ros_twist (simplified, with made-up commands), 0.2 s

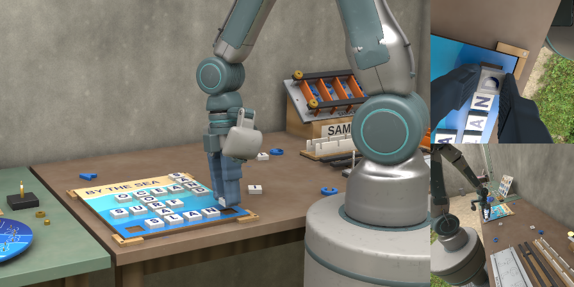R 297 146 44, -17 4 -98, -96 24 18, 28. Base. Camera -692 1090 528, 71 -65 -26, -67 -74 0

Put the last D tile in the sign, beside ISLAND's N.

twist: {linear: {x: -0.001, y: -0.001, z: -0.018}, angular: {x: 0.07, y: 0.01, z: 0.00}}
gripper: {position: 0.000}
cmd_vel: {linear: {x: 0.000, y: 0.000}, angular: {z: 0.00}}
